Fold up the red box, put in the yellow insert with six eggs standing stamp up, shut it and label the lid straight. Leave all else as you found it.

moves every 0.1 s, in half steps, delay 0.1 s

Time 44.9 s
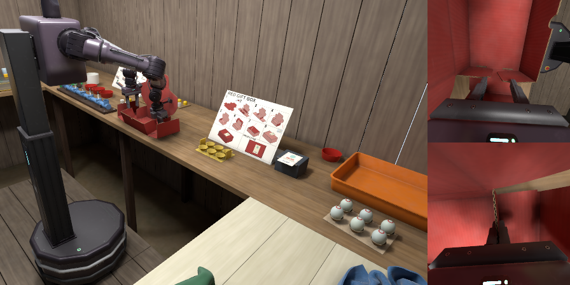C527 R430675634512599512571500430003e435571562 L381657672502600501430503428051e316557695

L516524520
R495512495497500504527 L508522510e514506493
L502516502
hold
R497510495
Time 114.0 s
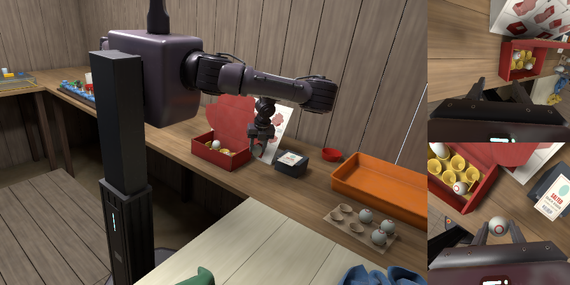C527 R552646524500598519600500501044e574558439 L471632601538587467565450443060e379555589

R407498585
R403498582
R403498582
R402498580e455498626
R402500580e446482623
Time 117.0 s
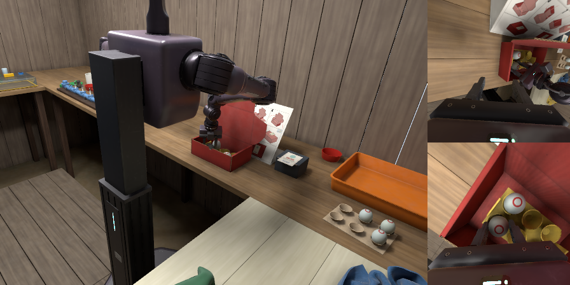C527 R503670568500598519600500501044e548574502 L470632601538587467565450443060e379556589

hold
hold
R497470493
R496418491
R513396478
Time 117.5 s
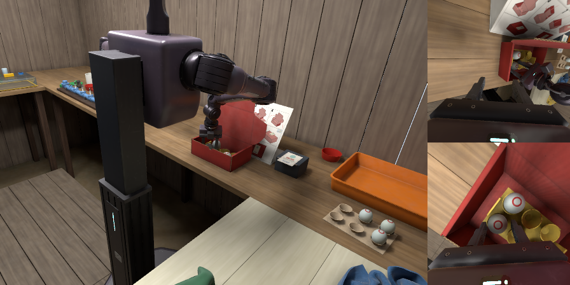C527 R502668568500598519600500501053e549573502 L471632601538587467565450443060e379556589

R544412454
R575444436
R595476428
R604494424500502500500e559482402
R604498422502506500500e551482392
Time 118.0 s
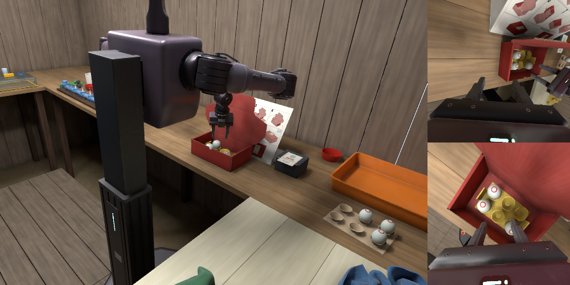C527 R517649556500598520600500501053e564564487 L471632601538587467565450443060e379556589

R602498423502508500507e542484386
R602498423502508498500e530486388
R602498421502508498500e520484386
R600500421502508500500
R600502421502510500500
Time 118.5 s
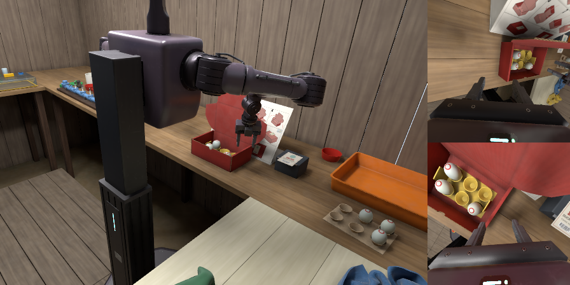C527 R546649535502598522600499494060e574559455 L470632601538587467565450443060e379556589

R597504416502510498500
R596504414504508499500
R595504416504508499500
R597506416502508498500
R595506416502508498500
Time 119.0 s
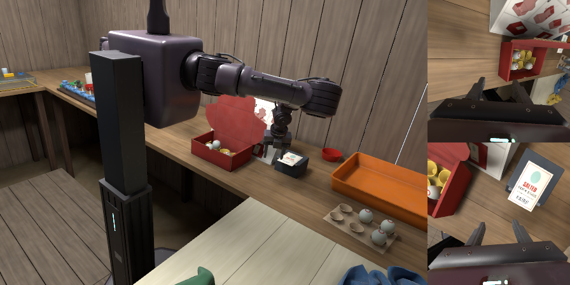C527 R574650512504597525599499486060e571556425 L471632601538587467565450443060e379556589

R595504416502508498500
R595504416502508500500
R595504416502510500500
R595504418504510499500
R593504415502508498500
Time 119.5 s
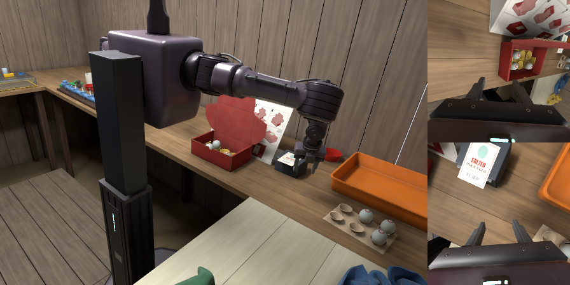C527 R601651489506596526598500478060e564554411 L471632601538587467565450443060e379556589

R593504415502508498500
R595504418502508498500e506498509
R595504418502508498500e514500523
R595506418502508498500
R591516415502508498500
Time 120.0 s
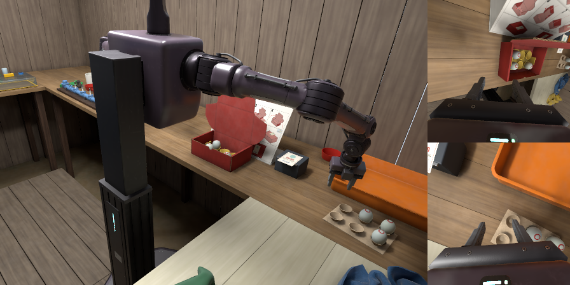C527 R629653466509595529596500471060e564553411 L471632601538587467565450443060e379555589

R581520427502506498500
R558524447
R533520468
R511508486
hold
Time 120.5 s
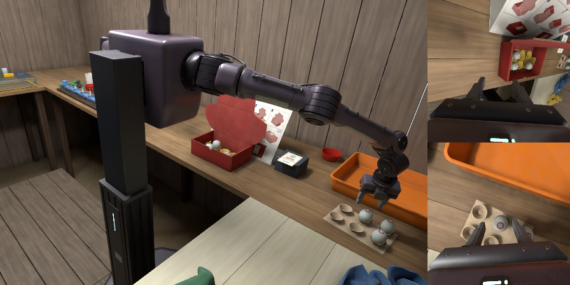C527 R648659450509595530595501468060e570560426 L471632601537587467565450443060e379555589

R496496499
hold
R496502499
R495510493
R493522492
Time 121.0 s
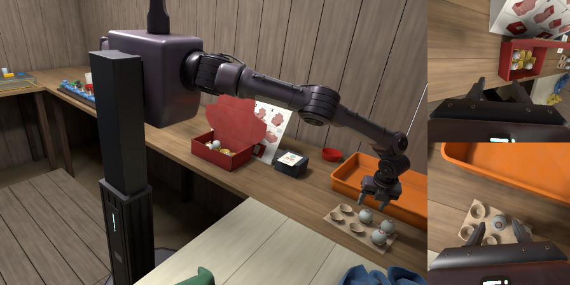C527 R648659449510595530594500467060e570561426 L471632601538587467565450443060e379555589

R495536497
R496540499500500498495
R496538499
R496528499e502524521
R496516501e501512513
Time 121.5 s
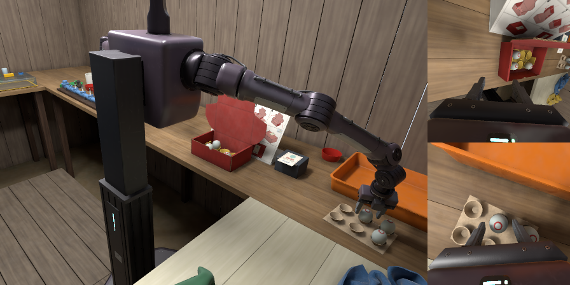C527 R648669448510595530594500467060e570567430 L471632601538587467565450443060e379555589

R498504500
R498498500500500500497
hold
hold
R496496499498500500495
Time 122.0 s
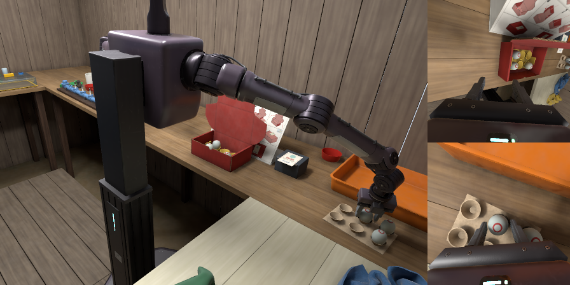C527 R648672448510595530594500467052e570569432 L471632601538587467565450443060e379555589

hold
R496498499500500500495
hold
R496498499500500500495
hold
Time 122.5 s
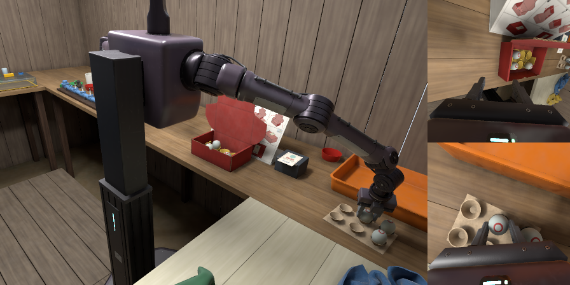C527 R648671448510595529594500467043e570569432 L471632601538587467565450443060e379555589

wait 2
R496442499
R491392504500502500500
R462394525
R431422555502498500500
R413454574500494500500
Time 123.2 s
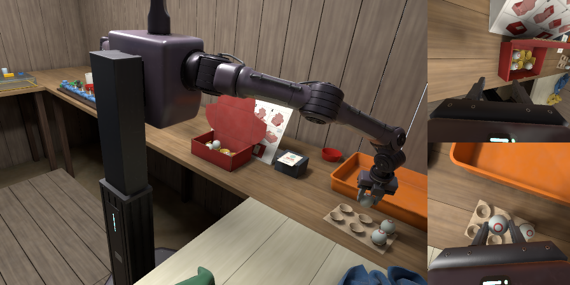C527 R643653452511595529594500466043e568557419 L471632601538587467565450443060e379555589

R405480584500492500500
R402490590502490500500
R400492587502488500500
R400494585500488500500
R401494583500488502500
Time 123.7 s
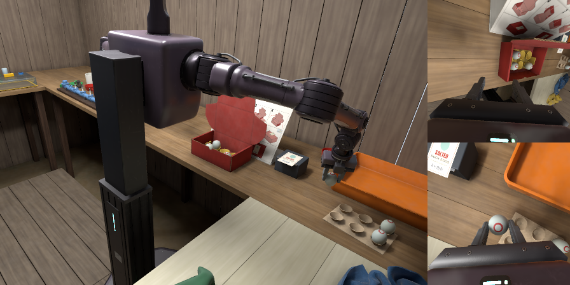C527 R616649475509595530597499475043e561552406 L471632601538587467565450443060e380556590

R400492585502488500500
R400494585502488500500
R400494585500490500500
R400494585500490500500
R400494585500488502500e532506554
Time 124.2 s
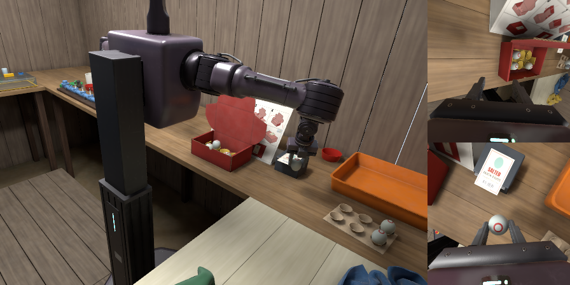C527 R589648499505595531599499485043e564553410 L471632601538587467565450443060e379555589

R403494584500488502500e533508566
R405492584500488500500
R401494583500488500500
R402494586502488500500
R404496586500490500500e520518608
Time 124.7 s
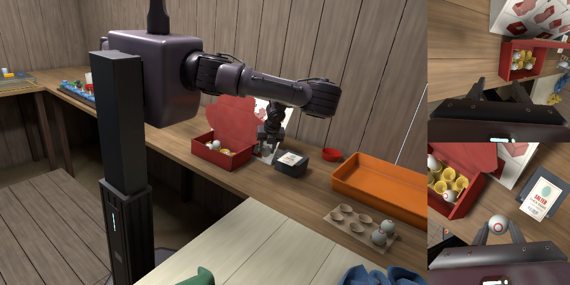C527 R561646523501595531600500497043e572557429 L471632601538587467565450443060e379555589

R409496591500492500500e513512621
R415496595
R418498597
R418500597
R418502597
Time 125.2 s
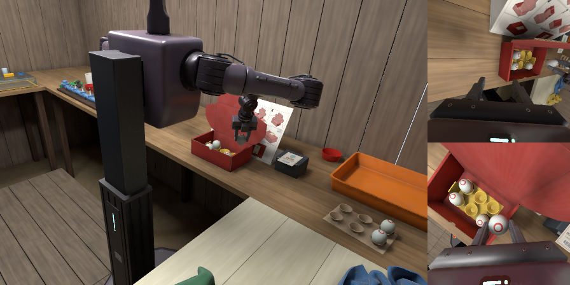C527 R537646550500595531600500501043e573562462 L471632601538587467565450443060e379556589

R423514592e453516615
R447554567e457528581
R476592538e464544544
R495592513e473544521
R504570501
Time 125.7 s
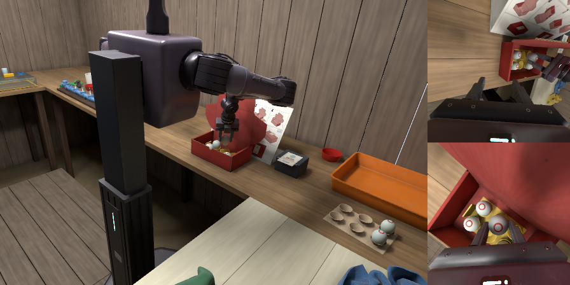C527 R522661569500595530600500501043e562570487 L470632601538587467565450443060e379556589

R505546495
R503528495
R501514496
R500506498
R500500498
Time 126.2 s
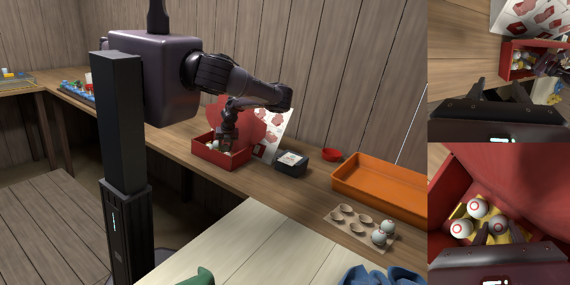C527 R523670569500595531600500501043e559576488 L470632601538587467565450443060e379555589

hold
hold
R500500498500500500510
hold
hold
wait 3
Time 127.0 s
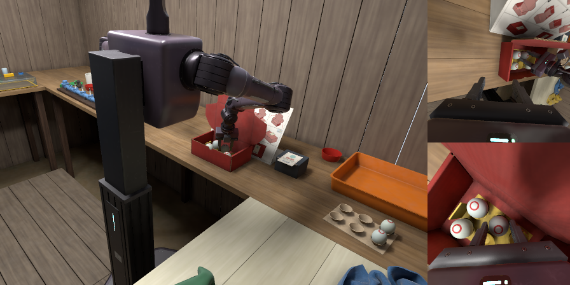C527 R523671569500595531600500501053e559576488 L470632601538587467565450443060e379555589

R499468494
R496414491
R506394471e529452479
R527414438e541452449
R549446412e546468416
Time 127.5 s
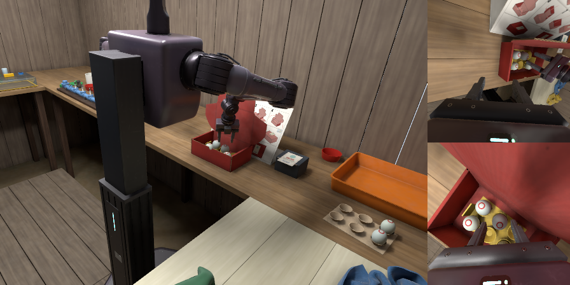C527 R523656566500595531600500501053e563570485 L470632601538587467565450443060e379555589

R565476395500502500500e543478393
R570494388500508500500e533482382
R571498386498518502500
R572500388495524503507
R574500391496526501500
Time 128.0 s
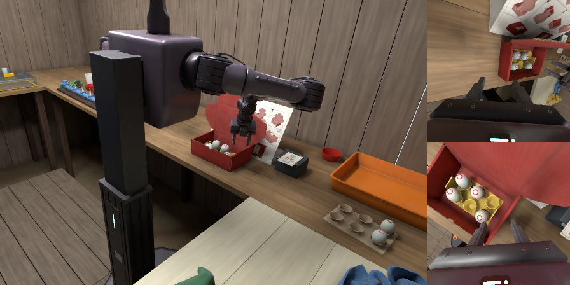C527 R540649539502595531600500494053e574563455 L471632601538587467565450443060e379555589

R579502394498528502500
R584504399498528502500
R588504402498526502500
R588504402498526502500
R590504402498528502500
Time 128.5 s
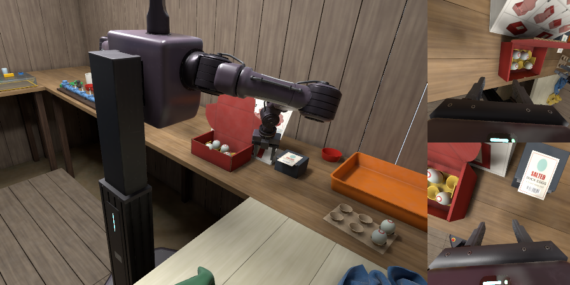C527 R563650511508596527595501469060e570558422 L471632601538587467565450443060e379555589

R588504404498528502500
R588504404496526501500
R588502404498526502500
R588504402498526502500
R588504402496526501500
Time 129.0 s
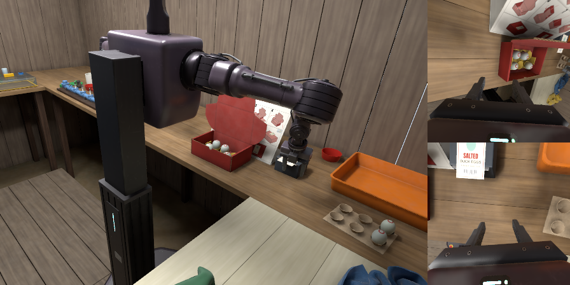C527 R589651484512597522584502445060e560552404 L471632601538587467565450443060e379555589

R588504404498528502500
R588504404498528500500
R588502404498526500500
R586502403498526502500
R586504403496528501500
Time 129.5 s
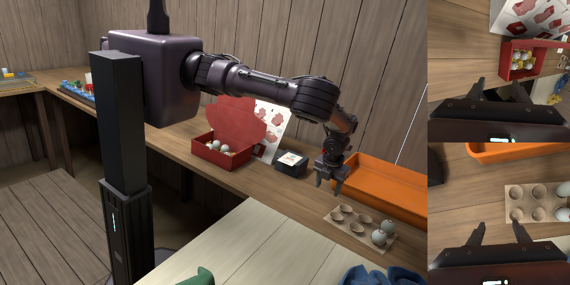C527 R614652457516597516567502425060e556549399 L471632601538587467565450443060e380555590

R585504405496528501500
R587506406498524502500
R587514406498522500500
R574520419498518500500e539528557
R555524442e538526563
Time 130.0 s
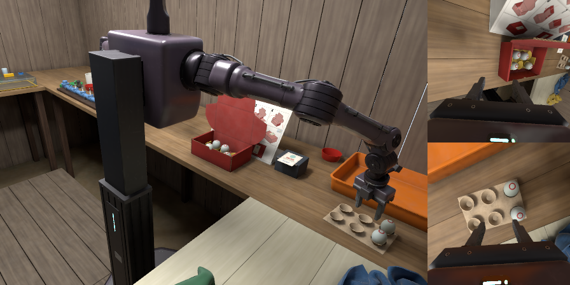C527 R639655431517598510546501411060e562554407 L471632601538587467565450443060e380555590

R537516469
R513508486
hold
hold
hold
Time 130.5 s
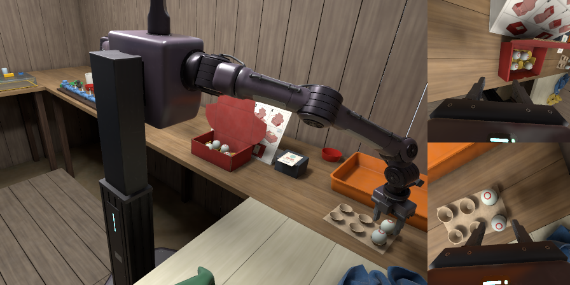C527 R648659423517598509543501410060e567558417 L471632601538587467565450443060e379556589

hold
hold
R493498503
hold
R496496501
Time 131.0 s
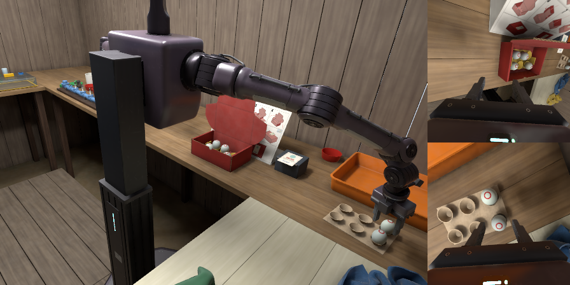C527 R648659423517598509543500410060e567558416 L471632601538587467565450443060e379556589

hold
hold
R491506496
R483516492
R487528493
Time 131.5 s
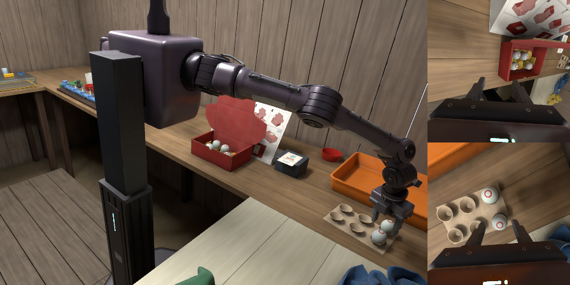C527 R647661422517598509543500410060e567558416 L471632601538587467565450443060e379556589

R494540499498500500495
R498542502
R498536502
R498522500
R496508499500500498497
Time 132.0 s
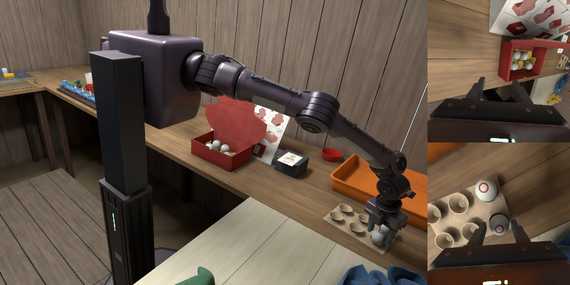C527 R646671422517598508543500410055e567563419 L471632601538587467565450443060e380556590

hold
hold
hold
R498498500500500500495
hold
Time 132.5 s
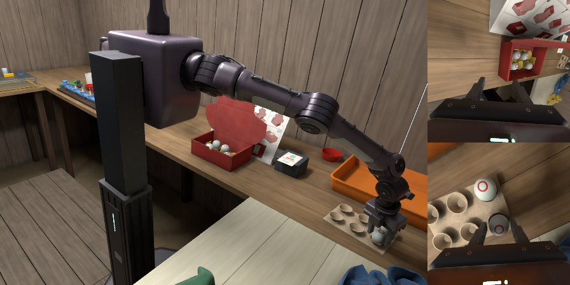C527 R646672422518598508543500410047e567564419 L471632601538587467565450443060e379556589

R498498500500500500495
hold
R496496501500500500495
hold
hold
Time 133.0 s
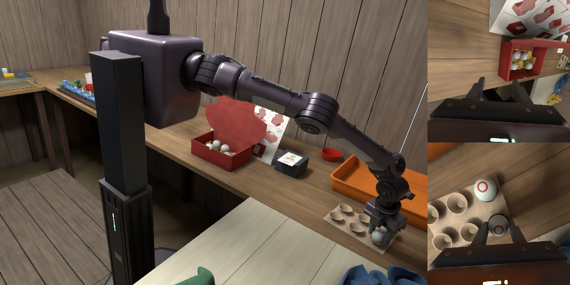C527 R646672422517598508543500410044e567564419 L471632601538587467565450443060e379556589

hold
hold
hold
R496496499
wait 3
R496440499
R491390504
R466392528
R438424561502498500500
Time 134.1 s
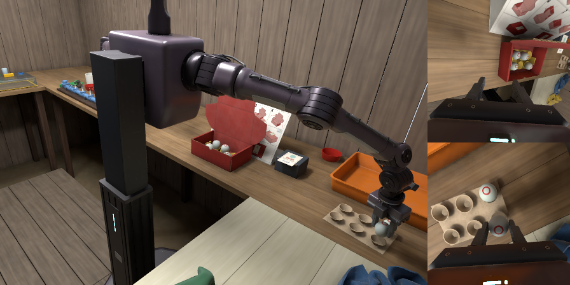C527 R646660422518598508543500410044e565557412 L471632601537587467565450443060e379556589

R422456582500490500500
R413482592500480500500
R410494598500472500500
R410494598500466502500
R408494597502466502500
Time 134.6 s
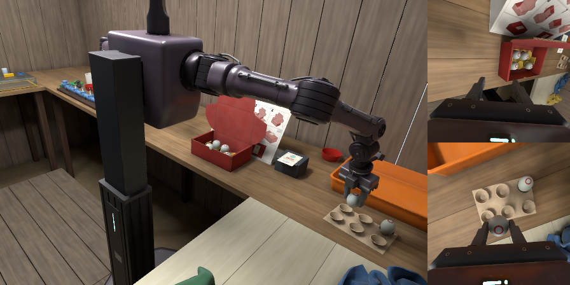C527 R625649444517598510555499416044e556550399 L471632601538587467565450443060e380556590

R407494595502466500500
R407494595500466500500
R408492597500464500500
R410494598500464500500
R410496596500466502500
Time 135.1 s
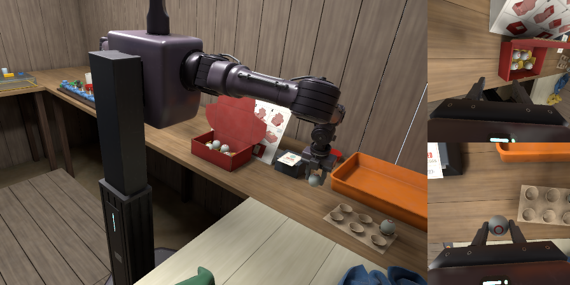C527 R599648471512598515580499439044e557550401 L471632601538587467565450443060e380556590

R410494596500466500500e538514551
R409494593500466500500e541512560
R410494596502466500500e540516572
R411494594502466502500e540516582
R409494593500466500500
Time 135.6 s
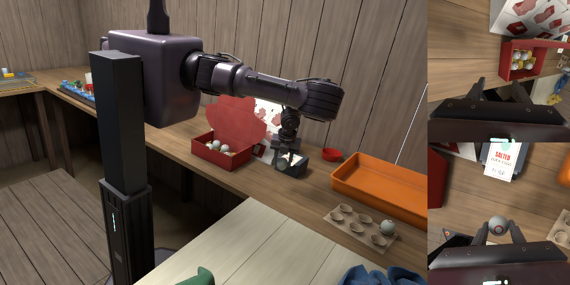C527 R574647498507598518595499469044e567554415 L471632601538587467565450443060e380555590

R411494594500466500500
R409494595500468500500
R409494593500474500500
R408496589500484500500e506512626
R404498586e493512629
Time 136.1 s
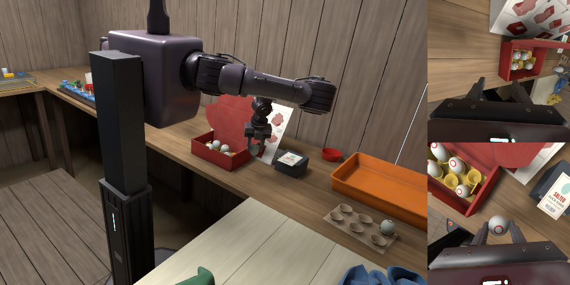C527 R549646525501598519600499499044e574560445 L471632601538587467565450443060e379556589

R405498584e479516630
R403500584e467518626
R403504584502500500500e457498626
R408514579e447496618
R437554558e453522578
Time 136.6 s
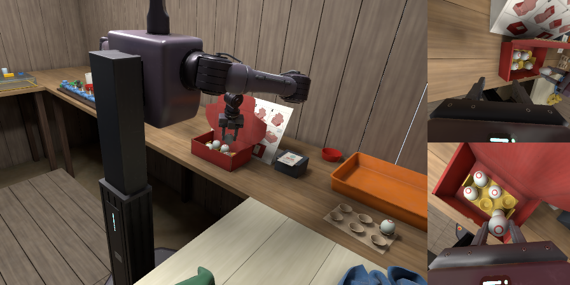C527 R522647549500598519600500501044e567562481 L470632601538587467565450443060e379555589

R469592532e462558537
R492592511e475558511
R504572499
R505546497
R501528496
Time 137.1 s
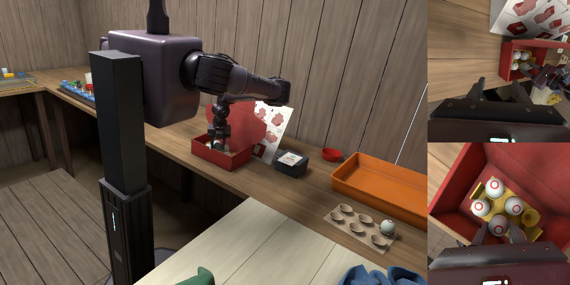C527 R513666558500598519600500501044e558572492 L471632601538587467565450443060e379555589

R498512498
R500504498
R503502496
hold
hold
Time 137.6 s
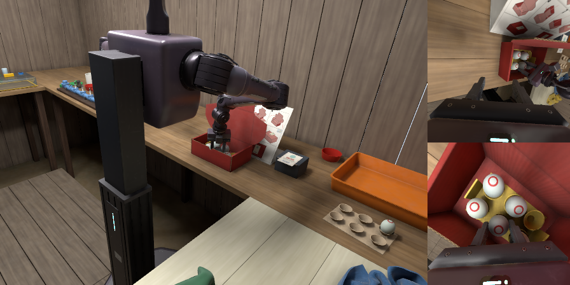C527 R513670558500598519600500501044e557574492 L470632601538587467565450443060e379555589

hold
R500498498500500500510
R500498498500500500509
hold
hold
R499490496
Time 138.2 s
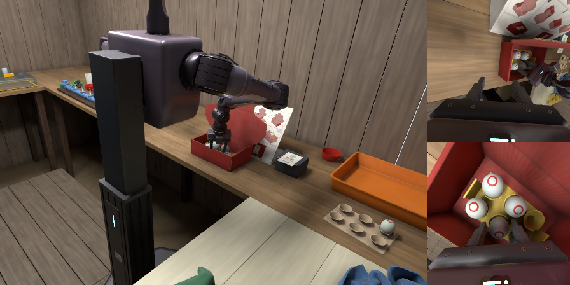C527 R513671558500598519600500501054e557574492 L470632601538587467565450443060e379555589

R495444493
R499398485
R530400465e538448467
R564428446e548454438
R590462433e549468414
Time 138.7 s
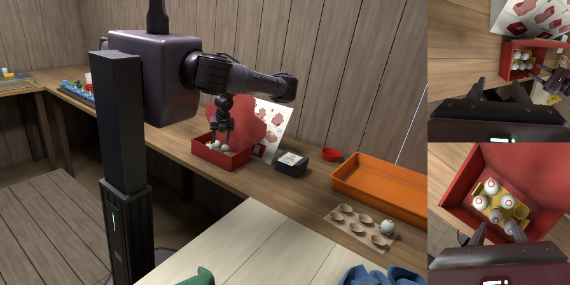C527 R517652554500598520600500501053e562567488 L470632601538586467565450443060e379555589

R603486426500504500500e544480397
R610496425502514498500e536482389
R608498424502522498507
R604498422503526496500
R601500419505526497500
